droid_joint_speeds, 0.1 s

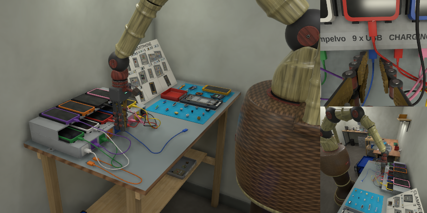R joints -3 48 28 71 -1 32 3, 687 38 52, 0 -1 -100, 1 -100 1, 22. Torso joints 417. Base. Camera -38 994 662, 45 -80 -40, -87 -50 1

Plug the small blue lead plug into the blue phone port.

[0.01, -0.34, -0.05, 0.19, 0.00, 0.20, -0.01, 0.83, 0.000, 0.000, 0.000, 0.00]
